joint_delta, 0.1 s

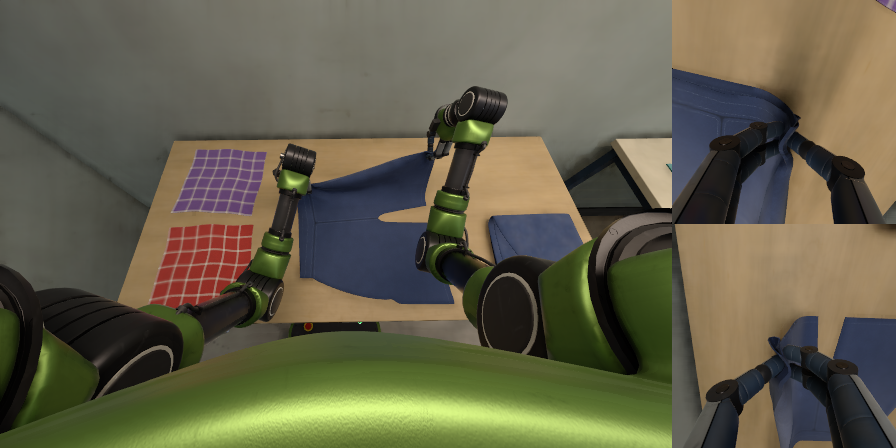R joints 17 23 108 16 -94 162, 598 -348 1015, 0 0 -100, -99 -14 -1, 0, tips 0 -8 145, 12 7 146, -12 8 147. L joints -21 13 102 -19 -80 -153, 572 67 903, 0 0 -100, 99 14 0, 1, tips 0 10 145, 12 -8 146, -12 -8 146. Torso joints 627. Base. Camera 95 -6 1611, 42 -3 -91, -8 -100 0

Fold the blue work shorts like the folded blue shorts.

R509484548507463504500t500517491i500487494m500485493 L497496512499490499499t500481491i500513494m500514494 B500500500
